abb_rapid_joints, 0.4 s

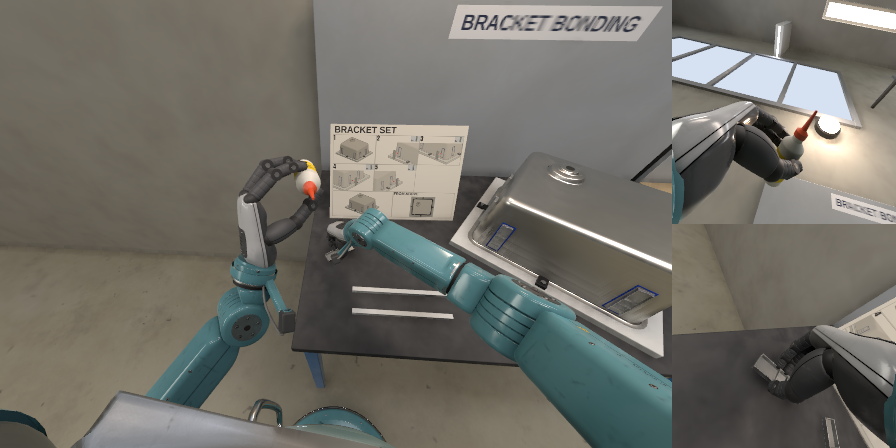R joints 59 -1 -73 57 38 -47 21, 548 79 805, -1 0 -100, 77 64 0, 21, tips 15 29 124, 21 65 126, 4 65 126. L joints -6 16 -25 132 41 27 0, 403 105 1171, 76 -60 25, -12 -52 -85, 30, tips 16 -23 124, 21 -67 126, 4 -68 126. Torso joints 333. Base. Head 10 48. Camera 137 14 1387, 66 11 -74, 17 -99 0
T_ROB_R: MoveAbsJ [58.8,-0.5,-73.4,57.1,37.9,-47.2,20.8], vmax, fine, tool0;
T_ROB_R: g_MoveTo 21.3;
T_ROB_R: Set_thumb [15.0,28.8,124.3];
T_ROB_R: Set_index [20.7,64.8,125.6];
T_ROB_R: Set_middle [4.0,65.2,125.6];
T_ROB_L: MoveAbsJ [-5.7,16.5,-25.0,131.9,40.8,26.5,0.2], vmax, fine, tool0;
T_ROB_L: g_MoveTo 29.9;
T_ROB_L: Set_thumb [15.6,-23.0,124.4];
T_ROB_L: Set_index [21.2,-67.4,125.5];
T_ROB_L: Set_middle [4.1,-68.5,125.6];
Set_torso [332.9];
Set_base [0.0,0.0,0.0];
Set_head [9.9,48.0];

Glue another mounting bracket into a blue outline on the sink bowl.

T_ROB_R: MoveAbsJ [55.8,14.6,-68.6,76.0,48.7,-39.3,11.8], vmax, fine, tool0;
T_ROB_R: g_MoveTo 6.2;
T_ROB_R: Set_thumb [15.9,41.4,120.8];
T_ROB_R: Set_index [20.4,56.0,123.3];
T_ROB_R: Set_middle [4.2,61.2,123.9];
T_ROB_L: g_MoveTo 15.5;
T_ROB_L: Set_thumb [15.4,-31.5,123.1];
T_ROB_L: Set_index [21.0,-61.8,124.4];
T_ROB_L: Set_middle [4.2,-64.9,124.6];
Set_base [0.0,0.1,0.0];
Set_head [9.8,48.0];
